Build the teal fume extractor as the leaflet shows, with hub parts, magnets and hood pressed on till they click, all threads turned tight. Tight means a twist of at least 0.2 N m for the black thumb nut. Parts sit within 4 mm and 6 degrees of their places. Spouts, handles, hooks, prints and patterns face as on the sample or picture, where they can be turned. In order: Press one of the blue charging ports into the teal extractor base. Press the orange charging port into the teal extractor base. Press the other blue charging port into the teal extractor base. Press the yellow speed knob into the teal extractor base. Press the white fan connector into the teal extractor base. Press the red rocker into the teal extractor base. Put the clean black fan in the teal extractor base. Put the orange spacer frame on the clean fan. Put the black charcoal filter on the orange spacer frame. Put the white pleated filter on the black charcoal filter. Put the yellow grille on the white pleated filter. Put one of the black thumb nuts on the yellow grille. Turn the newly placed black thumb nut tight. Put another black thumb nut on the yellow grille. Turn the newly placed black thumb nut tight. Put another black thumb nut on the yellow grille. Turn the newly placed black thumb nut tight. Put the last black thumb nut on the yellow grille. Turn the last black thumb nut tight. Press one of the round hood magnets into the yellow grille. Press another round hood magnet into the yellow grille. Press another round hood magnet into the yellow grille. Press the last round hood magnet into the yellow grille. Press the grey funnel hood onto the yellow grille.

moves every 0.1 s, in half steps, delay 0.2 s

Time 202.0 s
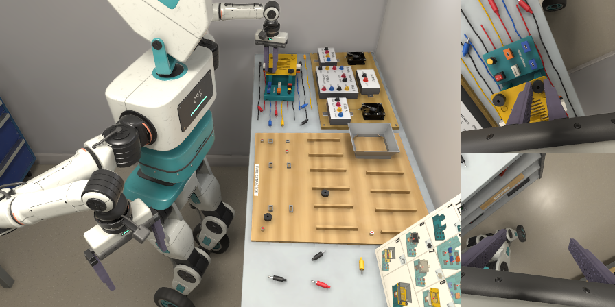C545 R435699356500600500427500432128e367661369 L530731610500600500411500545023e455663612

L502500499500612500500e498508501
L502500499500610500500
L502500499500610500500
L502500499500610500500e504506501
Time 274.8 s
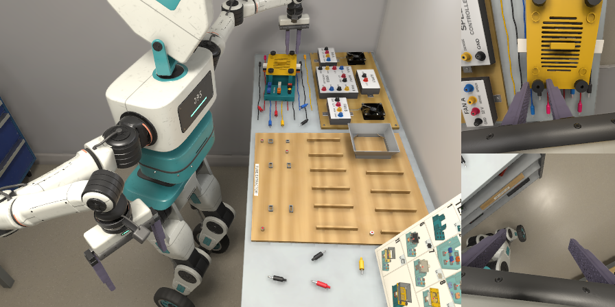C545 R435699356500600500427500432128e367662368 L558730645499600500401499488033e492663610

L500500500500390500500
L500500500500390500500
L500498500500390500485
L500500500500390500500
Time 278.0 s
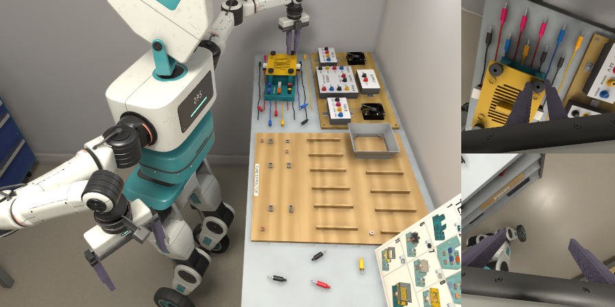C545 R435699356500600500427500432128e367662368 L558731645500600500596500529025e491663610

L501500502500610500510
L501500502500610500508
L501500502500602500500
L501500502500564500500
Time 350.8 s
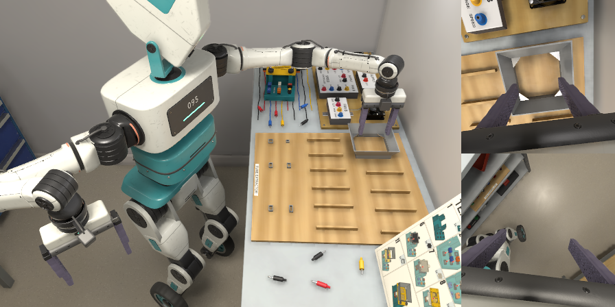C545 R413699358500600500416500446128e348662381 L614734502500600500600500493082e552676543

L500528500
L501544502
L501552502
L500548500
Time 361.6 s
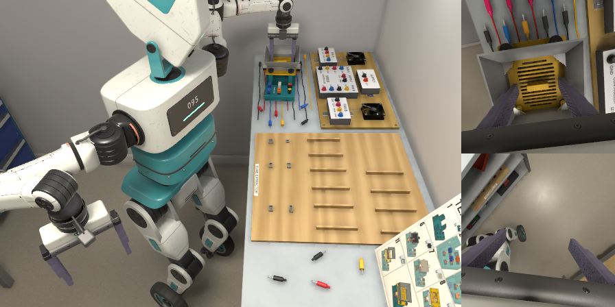C545 R413699358500600500416500446128e348662381 L544731628500600500599500486080e472658606

hold
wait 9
L500502500
hold
hold
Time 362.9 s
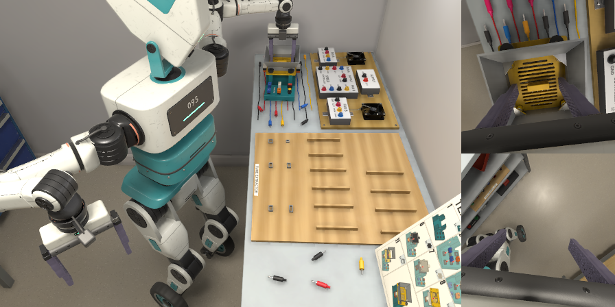C545 R413699358500600500416500446128e348662381 L544731628500600500599500486082e472659606

hold
L500488500
L500474500
L500452500
L498432501
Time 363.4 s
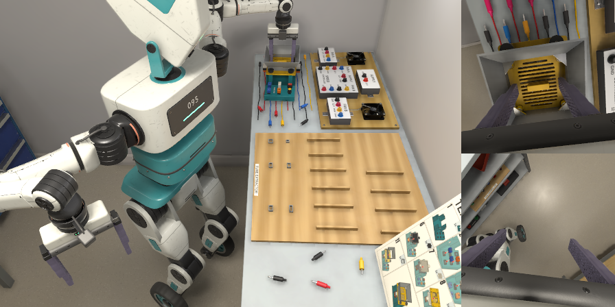C545 R413699358500600500416500446128e348662381 L544731628500600500599500486082e472658606

L493416506
L485410513
L464422529
L446440544500500500540
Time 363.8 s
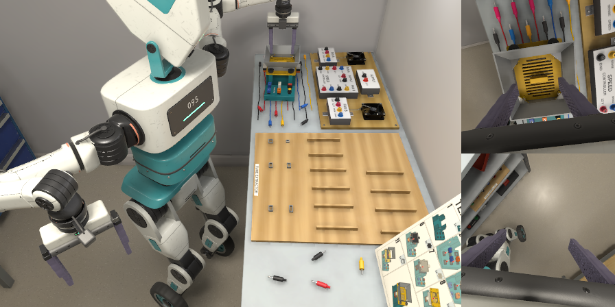C545 R413699358500600500416500446128e348662381 L544717628500600501599500486082e472654605

L441458549500500500540
L446470546500500500540
L462480533500500500540
L476488519500500500540
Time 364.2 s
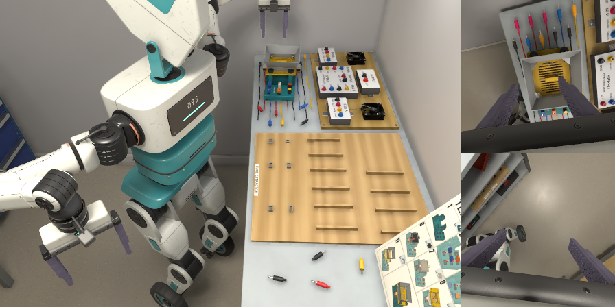C545 R413699358500600500416500446128e348662381 L534703636500600500599500486082e467650604

L488494510501500502529
hold
hold
hold
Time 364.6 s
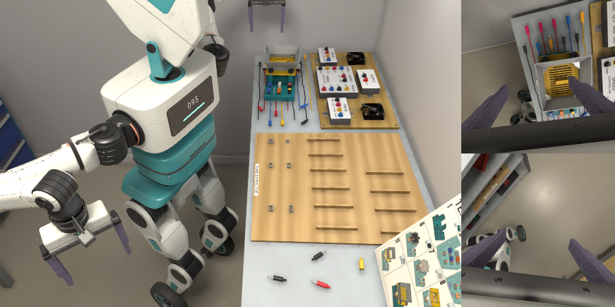C545 R413699358500600500416500446128e348662381 L527699641500600500599500486128e465649603

hold
hold
hold
hold
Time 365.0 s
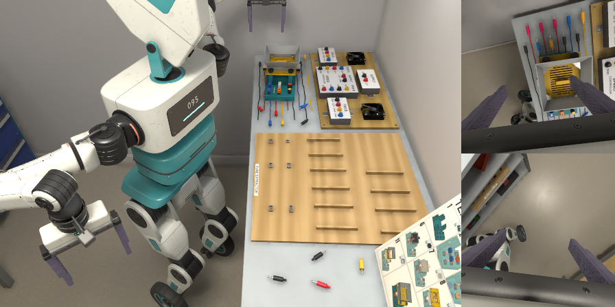C545 R413699358500600500416500446128e348662381 L527699641500600500599500486128e465649603

hold
hold
hold
hold
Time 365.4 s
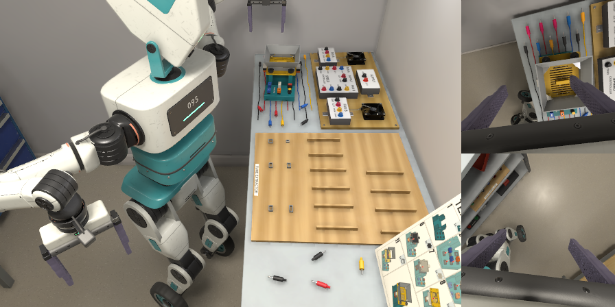C545 R413699358500600500416500446128e348662381 L528699641500600501599500486128e465649603

done
